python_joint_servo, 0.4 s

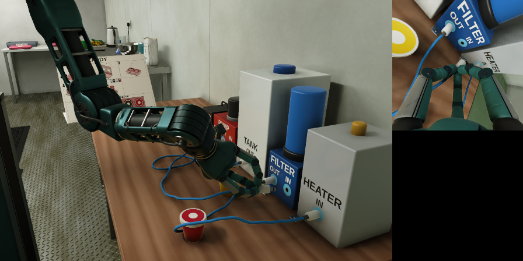R joints 57 22 79 43 -104 9, 474 -329 84, 75 -17 -64, 13 -91 39, 5, tips 0 -11 152, 8 5 150, -11 6 152. Torso joints 716. Base. Camera 121 -869 450, 34 87 -35, 93 -37 0
arm.servo_j([0.997, 0.380, 1.371, 0.757, -1.822, 0.165])
arm.gripper.move(0.005)
arm.move_thumb(0.000, -0.011, 0.152)
arm.move_index(0.008, 0.005, 0.150)
arm.move_middle(-0.011, 0.006, 0.152)
torso.move(0.716)
base.move(0.000, 0.000, 0.000)

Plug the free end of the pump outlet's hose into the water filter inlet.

arm.servo_j([0.958, 0.557, 0.962, 0.718, -1.759, -0.126])
arm.gripper.move(0.000)
arm.move_thumb(0.000, -0.007, 0.150)
arm.move_index(0.005, 0.003, 0.149)
arm.move_middle(-0.005, 0.003, 0.149)
